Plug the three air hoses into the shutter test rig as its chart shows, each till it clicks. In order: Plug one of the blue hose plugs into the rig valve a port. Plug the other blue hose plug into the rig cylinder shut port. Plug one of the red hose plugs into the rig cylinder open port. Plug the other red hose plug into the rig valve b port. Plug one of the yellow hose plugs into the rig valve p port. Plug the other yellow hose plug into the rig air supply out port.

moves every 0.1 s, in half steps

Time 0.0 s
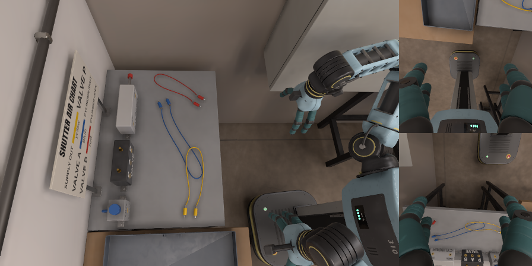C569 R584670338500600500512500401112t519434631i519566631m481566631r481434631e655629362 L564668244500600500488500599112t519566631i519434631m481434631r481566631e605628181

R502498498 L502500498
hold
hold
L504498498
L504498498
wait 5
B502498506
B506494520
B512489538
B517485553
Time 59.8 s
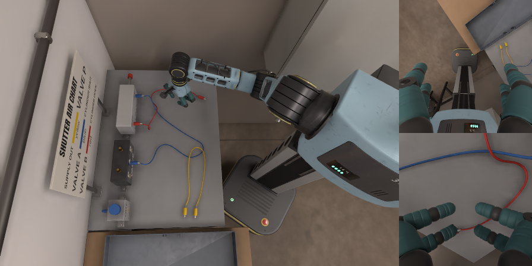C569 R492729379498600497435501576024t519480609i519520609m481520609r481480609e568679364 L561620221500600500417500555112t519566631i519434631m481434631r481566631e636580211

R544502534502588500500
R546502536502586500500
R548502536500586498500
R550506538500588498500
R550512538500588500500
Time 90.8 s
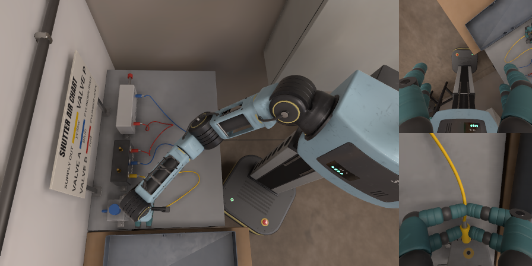C569 R465739266502600500496500400000t519496606i519506607m481511606r481488607e516676322 L561620221500600500417500555112t519566631i519434631m481434631r481566631e636580211

R492498500
R482498500
R478496498498498500500
R482498498
R486496500
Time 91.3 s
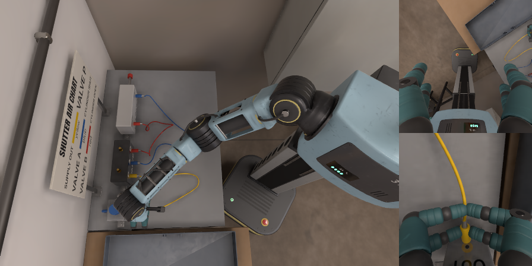C569 R461739266502600499497499400000t519496606i519506607m481511606r481488607e515674320 L561620221500600500417500555112t519566631i519434631m481434631r481566631e636580211

R490498500
R492496500
R494498500
R494498500
R492498500
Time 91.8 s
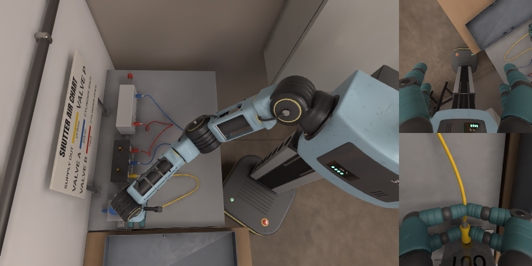C569 R459739266502600499497499400000t519496606i519506607m481511606r481488607e514673318 L561620221500600500417500555112t519566631i519434631m481434631r481566631e636580211

R490498500
R486498500
R482498500
R480498500
R478498500
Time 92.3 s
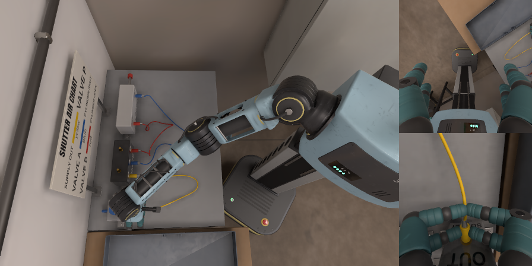C569 R457739266502600499497499400000t519496606i519506607m481511606r481488607e513672316 L562620221500600500417500555112t519566631i519434631m481434631r481566631e636580211

R478498500
hold
hold
R486498502500500500500
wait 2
R488498502t500510492i500483484m500483485r500518484
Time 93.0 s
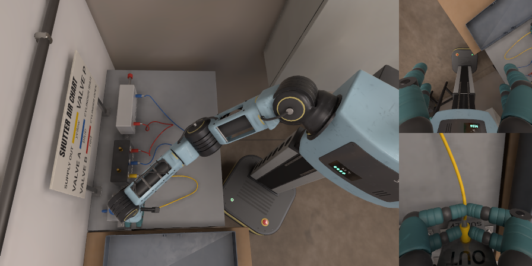C569 R457739265501600500497500400000t519496606i519506607m481510606r481488607e512671315 L562620221500600500417500555112t519566631i519434631m481434631r481566631e636580211

R492498502t500501498i500494493m500492494r500510493
R494498502t500490502i500507500m500503501r500498500
Rt500486503i500513502m500508503r500494502
R496498502t500485504i500513502m500508503r500493502
R504496502t500491502m500508502r500494502
